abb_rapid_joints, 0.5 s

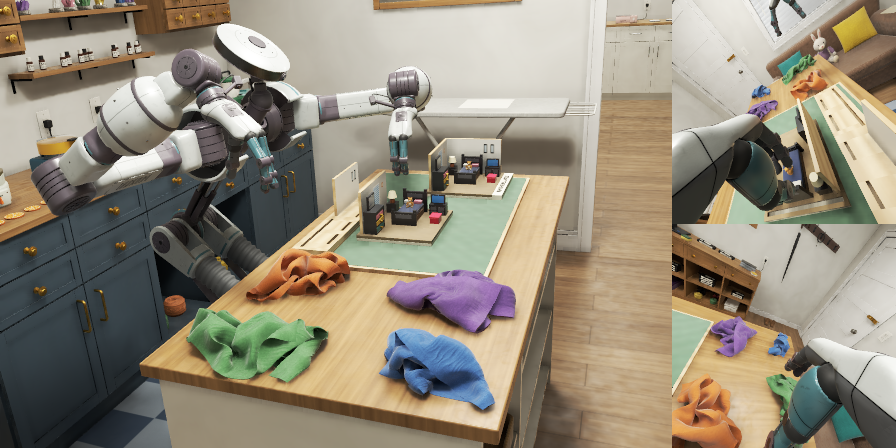R joints 133 99 -60 116 -97 93 -145, 523 -605 300, 1 1 -100, 93 -36 1, 119, tips 21 -14 152, 30 130 154, 6 130 155. L joints 126 45 -74 119 93 -66 3, 634 1 162, 5 0 -100, -32 95 -2, 20, tips 21 -38 153, 33 -78 155, 9 -78 155. Torso joints 277. Base. Camera 1311 -1731 670, -44 83 -34, 90 44 -7
T_ROB_R: MoveAbsJ [132.8,99.3,-60.4,116.4,-97.1,92.5,-144.7], vmax, fine, tool0;
T_ROB_R: g_MoveTo 119.0;
T_ROB_R: Set_thumb [21.3,-13.6,151.9];
T_ROB_R: Set_index [29.9,129.6,153.6];
T_ROB_R: Set_middle [5.8,130.3,154.5];
T_ROB_L: MoveAbsJ [125.9,44.5,-73.7,119.1,92.6,-66.3,3.5], vmax, fine, tool0;
T_ROB_L: g_MoveTo 20.1;
T_ROB_L: Set_thumb [21.3,-37.9,153.2];
T_ROB_L: Set_index [33.4,-78.3,154.5];
T_ROB_L: Set_middle [9.1,-78.5,154.7];
Set_torso [276.6];
Set_base [0.0,0.0,0.0];

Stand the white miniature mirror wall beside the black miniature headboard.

T_ROB_R: MoveAbsJ [132.9,99.3,-60.3,116.3,-97.1,92.6,-144.7], vmax, fine, tool0;
T_ROB_R: Set_thumb [21.2,-13.5,151.9];
T_ROB_R: Set_middle [5.7,130.2,154.5];
T_ROB_L: MoveAbsJ [136.7,38.0,-77.2,137.3,71.6,-90.0,64.4], vmax, fine, tool0;
T_ROB_L: g_MoveTo 20.0;
T_ROB_L: Set_thumb [21.4,-37.3,153.6];
T_ROB_L: Set_index [33.4,-78.1,154.5];
T_ROB_L: Set_middle [9.1,-78.2,154.6];
Set_base [-0.1,-0.1,0.0];
